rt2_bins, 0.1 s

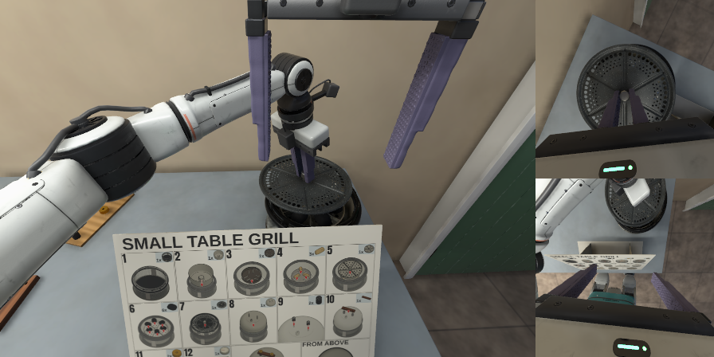R 371 -36 418, 0 0 -100, 0 -100 0, 128. L 616 -41 193, 18 -20 -96, -74 -67 0, 21. Base. Camera 155 8 551, 77 8 -63, 10 -99 0

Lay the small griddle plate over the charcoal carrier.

0 128 128 128 128 128 128 0 126 122 123 128 128 125 254 128 128 128
